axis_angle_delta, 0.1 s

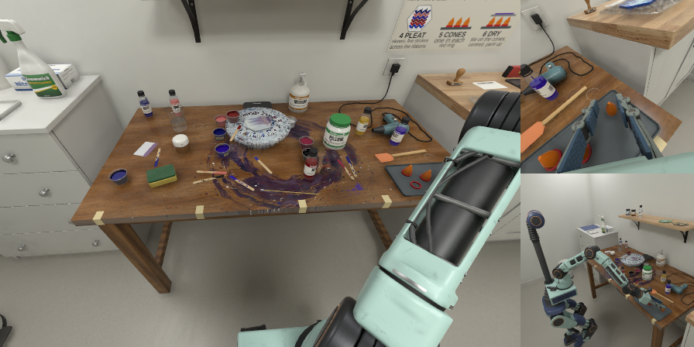R 554 -601 68, 71 -42 -57, -50 -87 1, 39. Base. Head -4 45. Camera 1 129 615, 71 -5 -71, -7 -100 0

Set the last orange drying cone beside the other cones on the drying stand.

position: 0.5 -0.3 -1.8; rotation: -0.68 -0.56 -0.48 0.3
base: 0.0 0.0 0.0
